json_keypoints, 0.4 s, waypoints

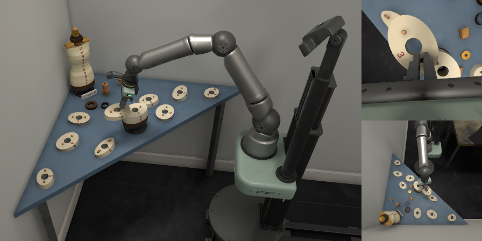R 660 -38 190, 26 6 -96, 24 -97 0, 6. Base. Camera 352 1249 1364, 3 -72 -69, -99 -9 6
{"arm": {"points": [629.3, -45.3, 305.3, 657.3, -24.8, 189.7, 663.5, -50.5, 189.7]}, "base": [0.0, 0.0, 0.000]}

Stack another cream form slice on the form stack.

{"arm": {"points": [577.0, -120.0, 293.3, 604.7, -100.7, 177.7, 610.7, -119.9, 177.7]}, "base": [-0.2, 0.0, 0.000]}
